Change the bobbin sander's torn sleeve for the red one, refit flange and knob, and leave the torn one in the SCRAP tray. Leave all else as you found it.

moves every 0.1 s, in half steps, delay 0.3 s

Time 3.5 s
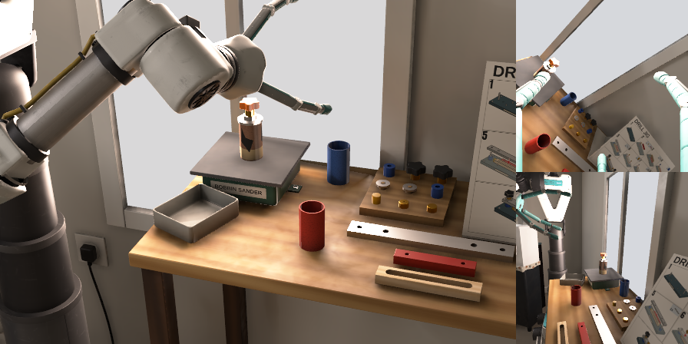C528 R500606537538530588589462475175t500404700i583548700m417548700e389620466

R498496510495502504500t500503500i498499500m502499500
R501494520494504510500t500508500i493496500m507496500
R501496533489508514500t500512500i490494500m510494500
R501498544488510517500t500511500i490495500m510495500
R501500557487512520500t500511500i491495500m509495500
R501500566486514522500t500511500i491495500m509495500
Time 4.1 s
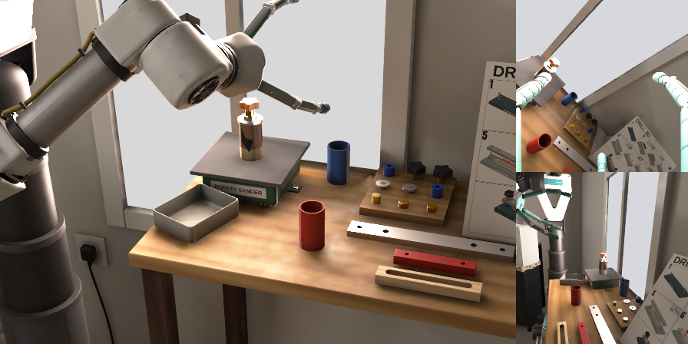C528 R500606538538533586590464475166t500410700i578545700m422545700e390619465

R500502578486516522500t500511500i491494500m509494500
R499504585486516522500t500511500i491494500m509494500
R493510590487518524500t500511500i491494500m509494500
R489512592485522525500t500511500i490495500m510495500
R485516592488524526500t500511500i490495500m510495500
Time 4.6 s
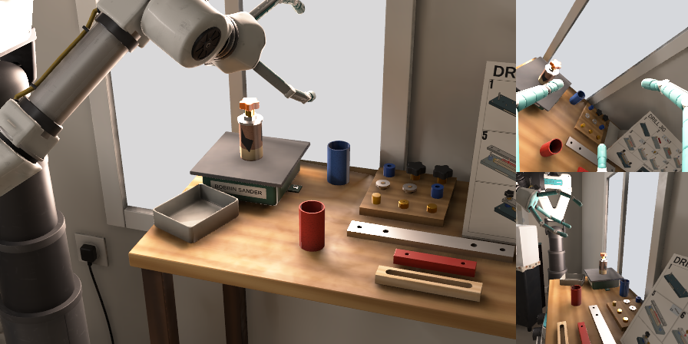C528 R501607549539547579592475469129t500430700i562536700m438536700e397618468

R482518591490526525500t500511500i490495500m510495500e540520559
R477524589492528524500t500511500i490494500m510494500
R474526588494530523500t500512500i490494500m510494500
R471528586495532522500t500505500i491495500m509495500
R468530585497532521500t500504500i496497500m504497500
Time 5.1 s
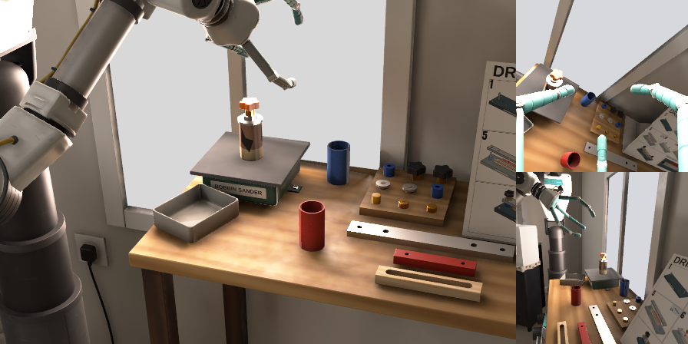C528 R498612567541560568589488457093t500448700i546527700m454527700e406621478

R464534582500532518500t500504499i497498499m503498499
R461536579503532516500t500511498i490494498m510494498
R458536574507532514500t500503500i496498500m504498500
R456538570509530514500t500497501i502501501m498501501
R457538563512528510500
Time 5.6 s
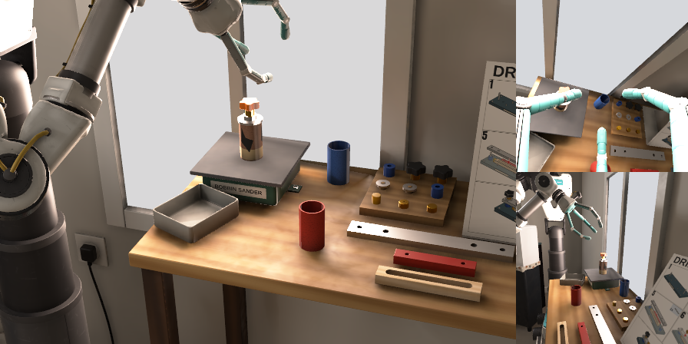C528 R493619583545568557579499438069t500460699i536521699m464521699e409628494

R461534557513526509500
R466530548512524507500
R470524539514522506500
R476520532513520505500
R480516523513516505500
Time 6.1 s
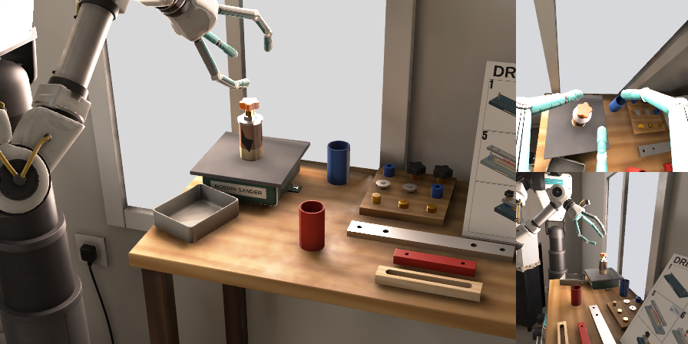C528 R485627595551568552564511424069t500459700i536520700m464520700e400637508

R487510515508510503500
hold
hold
hold
hold
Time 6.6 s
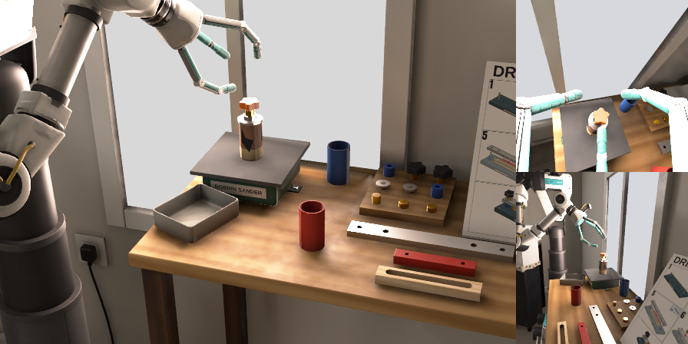C528 R481630600555566552554519418069t500459700i536520700m464520700e392641514

hold
hold
R498498505
hold
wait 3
R502502504495502507500t500506500i495497500m505497500
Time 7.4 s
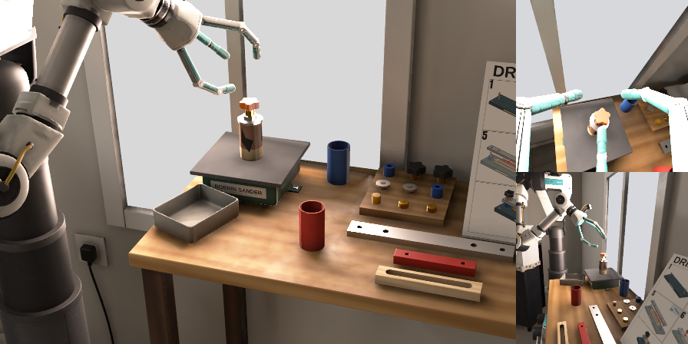C528 R480630600555566552554519418069t500459700i536520700m464520700e392641514

R505506506488502512500t500511500i490495500m510495500
R511508508483504520500t500508498i489494498m511494498
R512510507480504523500t500501500i499499500m501499500e570478535
R512512507476504527500t500501500i499499500m501499500e578472542
R512512507475504530500t500513498i486492497m514492497e582466545
R513512509472504534500t500501500i498499500m502499500e592456542
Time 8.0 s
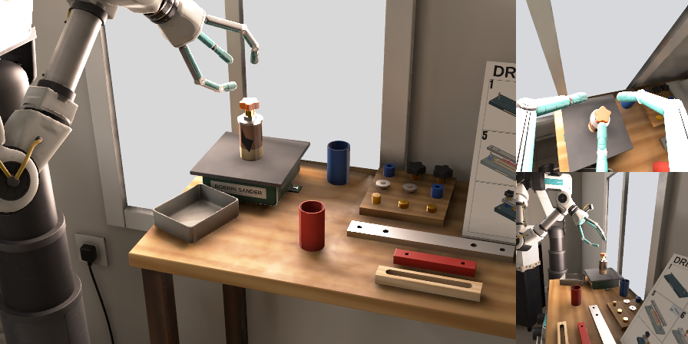C528 R481632601550573547552518416047t500469699i526515699m474515699e399639519

R514510511470504535500t500498501e597446531
R514510511470504535500e603434519
R513512509470504535500e611422499
R515512508470504535500e616406481
R514514506470504535500e613398476
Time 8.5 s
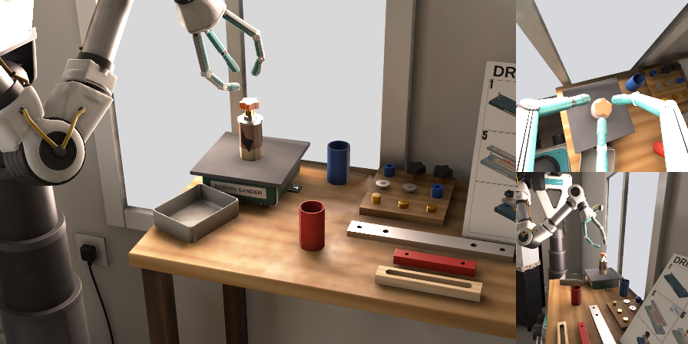C528 R483636601534589530546513412044t500470699i524514699m476514699e418630526

R514514506473504531500e599398485
R512514507476504529500e581410496
R511512508479504526500e563422505
R510510506484504521500e550434507
R506506504489502514500e532454507
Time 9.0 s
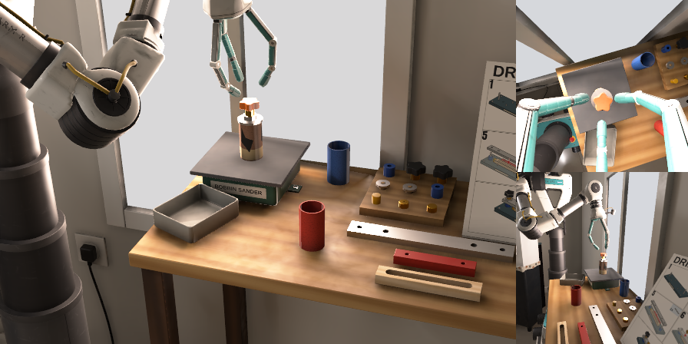C528 R485640601512599510541504409046t500470700i525515699m475514699e439611524

hold
hold
hold
hold
hold
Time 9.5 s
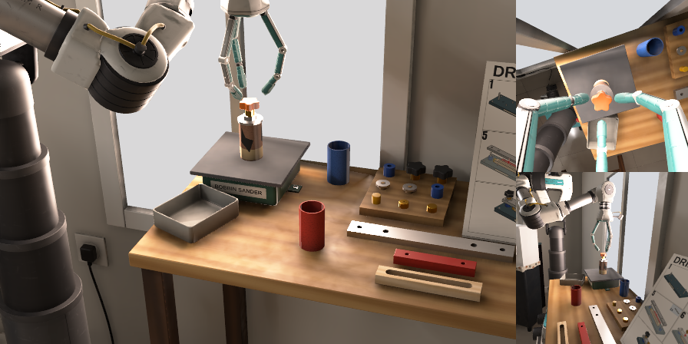C528 R486642601500600500539500408046t500470700i525515699m475514699e445602525

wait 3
R498506501500510500500e505492491
R498512501500520500500e509486482
R497520499500532500500e512480479
R498524501500538500500e511482477
R500524500500542500500e510480480
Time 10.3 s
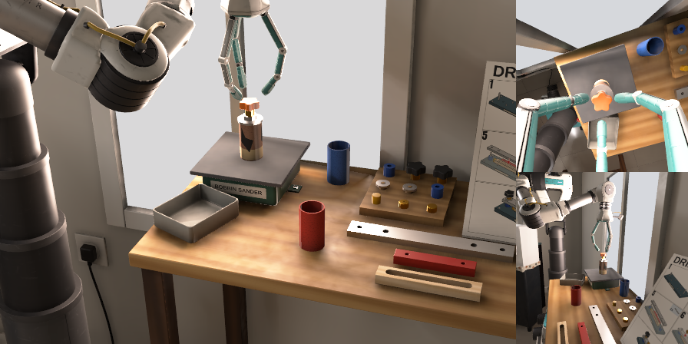C528 R486643601500600500535500406046t500470700i525515699m475514699e446601524

R498524501500542500500t500503500i498499500m502499500e509482482
R498518501500540500500t500505500i496498500m504498500e503492488
R498514501500534500500t500505500i496498500e497502495
R498508501500522500500t500505500i496498500m504498500
R498504501500512500500t500505500i496498500m504498500
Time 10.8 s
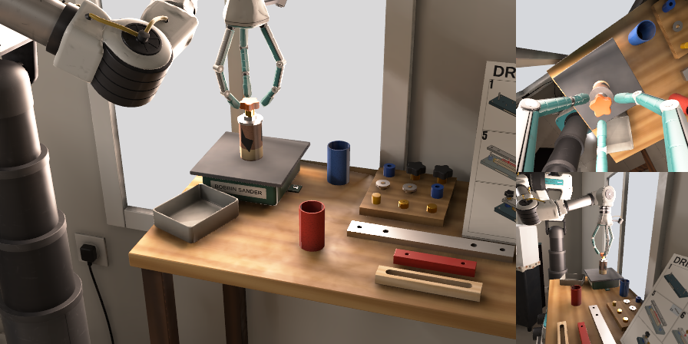C528 R486647601500600500508500400041t500473700i523514699m477514699e448597520

Rt500505500i496498500m504498500
Rt500500499i496498500m499500500
Rt500512496i486492495m514491495
Rt500524491i472483488m529483488
R498498501500496500500t500526491i471483487m530482487
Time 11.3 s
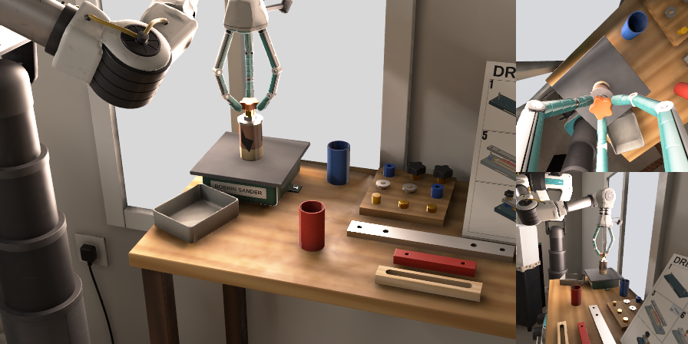C528 R486649600500600500498500400029t500478699i517511699m482511699e447598520

R498498501500490500500t500524492i473483488m527483488
R498498501500476500500t500524492i473482488m527482488
R498498501500456500500t500525491i473481487m528482487e514476487
R499498503500428500500t500526491m529481487e528444475
R498496501500396500500i472480486m529481486
R498496501500372500500t500527491i471479486m530480486e530432474
R498498501501360502500t500529489i469478484m532479484
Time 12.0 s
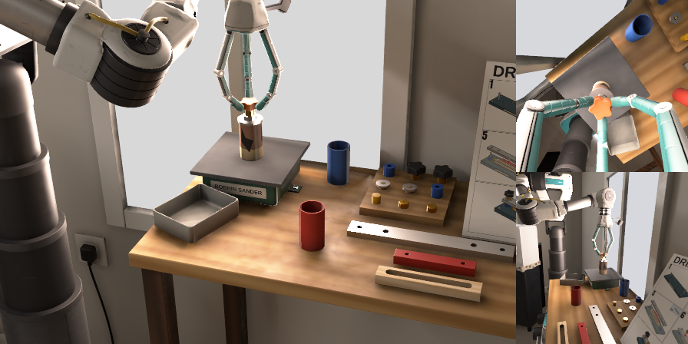C528 R486649601500600500514500401027t500479698i516511699m483511699e449595519

R498496501501354502500t500532488i465476482m536476482
R496496502501354502500t500532487i465475481m536476481
R496496500500352500500
R496496500500352500500e514456493
R497496499500352500500
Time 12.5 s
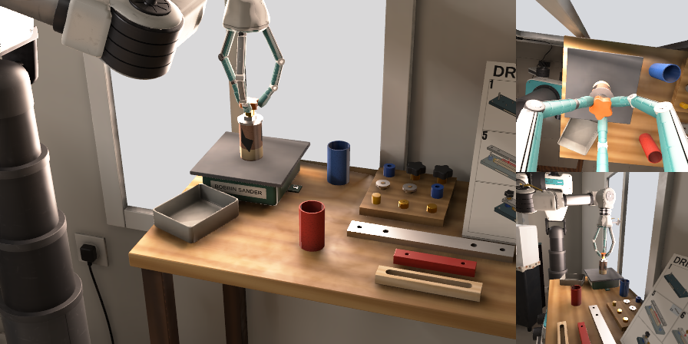C528 R486649601500600500586500449027t500479698i516511699m484511698e454583515

R497496499498352501500
R497496499498352501500t500531488i465474480m535474481
R497496499498352501500
R497496499499352503500e505478497
R499496498501352502500
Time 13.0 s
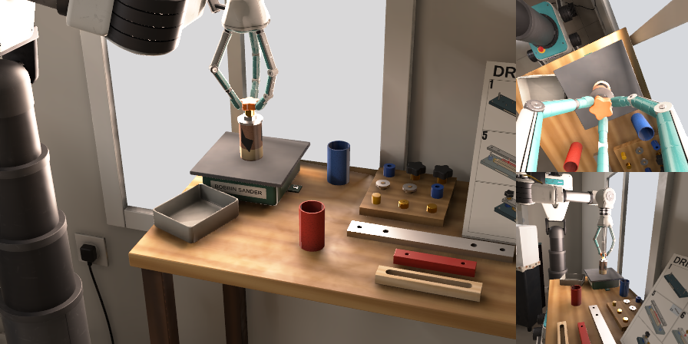C528 R486649601500600500588500548027t500480698i516511699m484511698e457575514

R498496496500352500500
R498496496500352500500i466473481m535474481
R499496498500352500500
R499496498498354501500
R501496497498354501500e506464499
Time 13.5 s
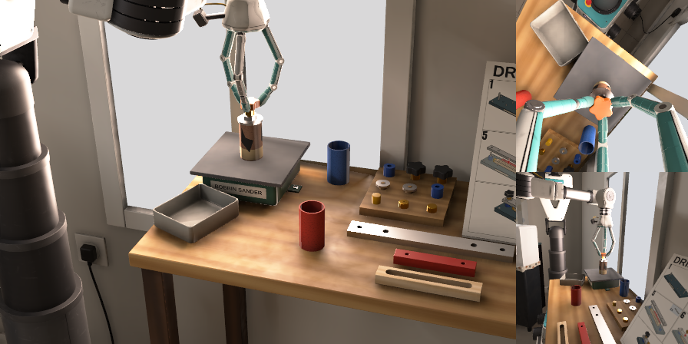C528 R486649601500600500503500600027t500480698i516511698m483511698e458570513

R501496497499352498500
R501496497499352498500
R501496497500352500500
R502496499500352500500
R502496499500352500500
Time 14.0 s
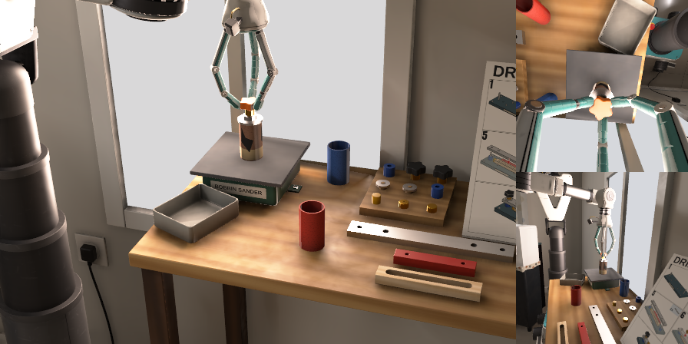C528 R485649601500600500416500553027t500480698i516511698m483511698e459564513

R500496500500352500500i467472481m535473481
R500496500500352500500e503474501
R501496502500364500500
R501496502500386500500
R501496502500418500500t500516495i483485492m518486492
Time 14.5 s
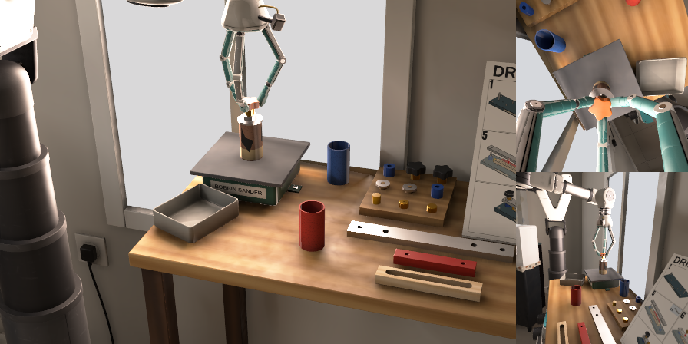C528 R485649601499600500411499454027t500479698i516511698m483510698e459560514

R499496503501452497500t500501500i499500500m500500501
R499496503501476497500t500499500i501500500m499500500
Rt500499500i501500500m499501500
R498498501500498500500t500498499i502500499
Rt500498500i502500500m499501500
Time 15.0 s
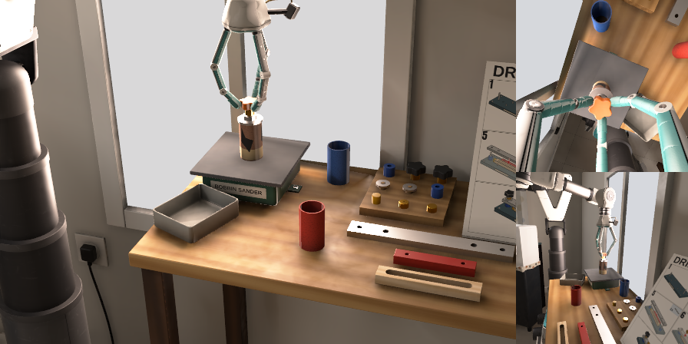C528 R486648600500600500457500410030t500478699i517512699m481511699e460558514

Rt500494501i507502500m494503500
Rt500495501i507502501
hold
R499500503500518500500
R499500503500550500500
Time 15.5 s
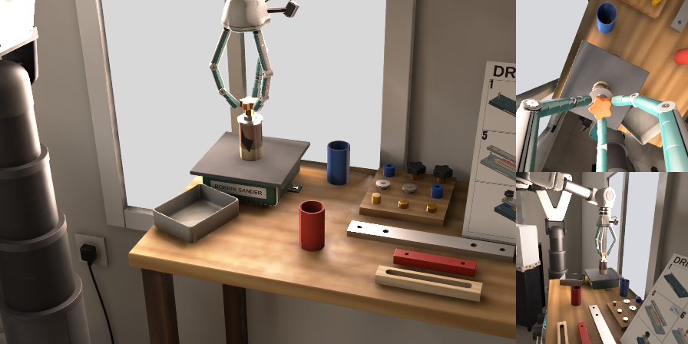C528 R486648600500600500459500409041t500472699i522514699m477514699e460558514

R499498503500588500500t500499500
R499498503500618500500
R497498504500636500500
R496500502500644500500e498518501
R498498501499648498500
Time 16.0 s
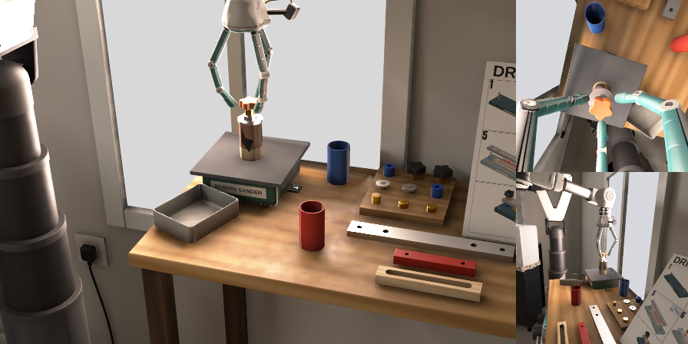C528 R486648601500600500434500425046t500470699i526515699m474515699e460560514

R498498501499648498500
R499498503500648500500
R499500503500648500500e497524504
R499498503500648500500
R499500503500648500500
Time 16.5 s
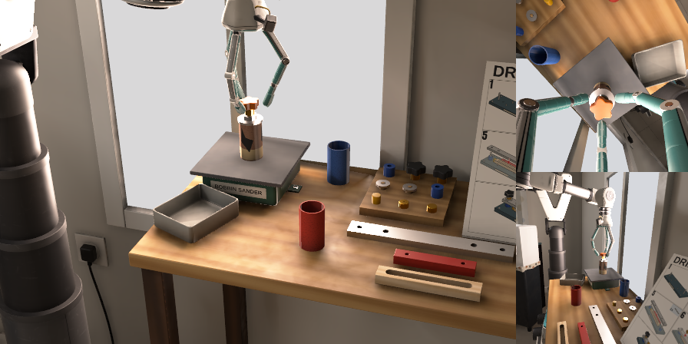C528 R486648600501600500401500516047t500470699i526515699m474515699e459564513

R497498504500650500500
R499498503500650500500e496522500
R498498501500650500500
R498498501499648498500
R498500501499648498500
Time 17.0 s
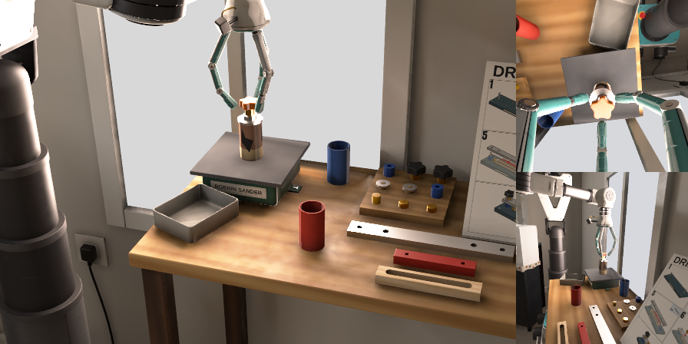C528 R486648601500600500464500593047t500470699i526515699m474515699e458569513

R499500503499648498500
R499498503500648500500
R499498503500648500500
R499498503500648500500
R498500501500648500500e488536503
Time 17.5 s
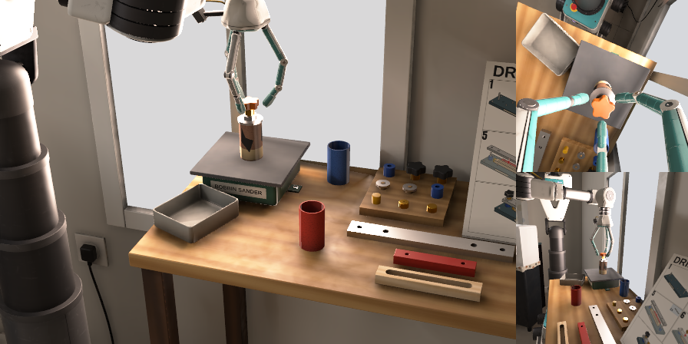C528 R486648601500600499563500578047t500470699i526515699m474515699e457575514

R499500503499648498500t500504500i496498500m504498500
R498498501499648498500
R499498503499636498500t500504500i496497500m504498500
R497498504500614500500t500504500i496497500m504498500e494514501
R498498501500578500500t500504500i496498500m504498500e503492496
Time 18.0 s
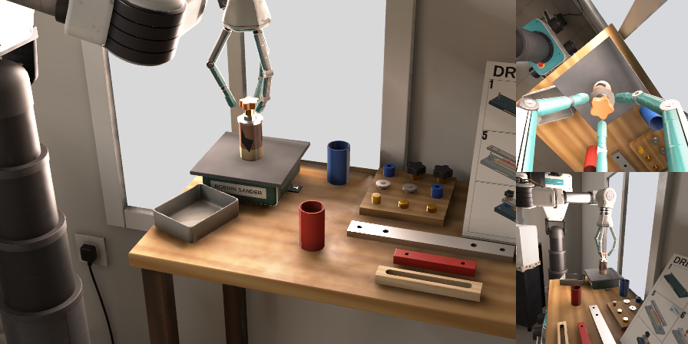C528 R486648601500600499599500485042t500472699i524514699m476514699e454583515

R498498501t500504500i499500500m504498500
R498500501500502500500t500504500i500501500m499500500
R498498501500466500500t500502500i495498499m503497499
R499498503500428500500t500508497i486492495m511492496
R498498501500396500500t500514495i480488493m520488493e512464492
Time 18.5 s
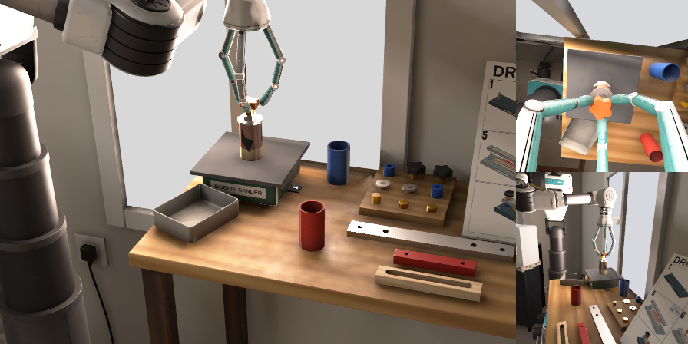C528 R486648601499600500571500430032t500478699i521511700m481512700e454584516

R498498501500374500500t500513496i483489494m518490494
R498498501500362500500i484489494
R498498501500358500500t500513496i484488494m518490494
R498498501500358500500t500514495i482487493m518489493
R497498499500358500500t500515496i481487493m519488493
